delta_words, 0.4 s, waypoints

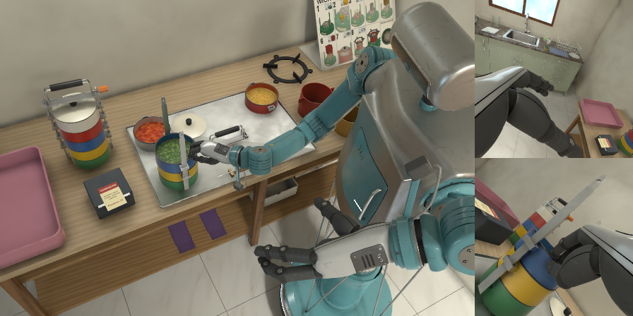R -87 1007 822, -54 78 31, -74 -62 27, 0, tips 19 54 116, 23 63 125, 4 62 128. L 99 512 294, -53 54 66, 74 -10 67, 96, tips 15 12 123, 21 -106 124, 4 -106 125. Base. Camera 1137, 3 77 64, 100 -4 0

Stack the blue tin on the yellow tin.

R right 1 down 1 tipright 7t502514491i499487496m499490496 L right 0 B500500500
